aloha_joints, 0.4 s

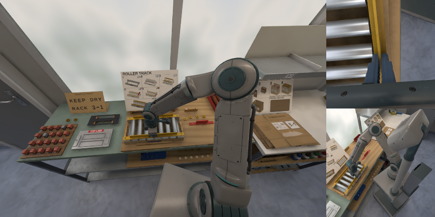R joints -10 36 55 122 -43 44 -19, 301 336 113, -1 0 -100, -92 -39 1, 3. Torso joints 583. Base. Head 18 48. Camera -1 175 733, 64 21 -74, 31 -95 0
[-0.170, 0.627, 0.963, 2.137, -0.755, 0.773, -0.340, 0.03, 0.583, 0.000, 0.000, 0.000, 0.314, 0.837]

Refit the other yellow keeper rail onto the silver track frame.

[-0.187, 0.640, 0.938, 2.142, -0.776, 0.753, -0.321, 0.00, 0.583, 0.000, 0.000, 0.000, 0.314, 0.837]
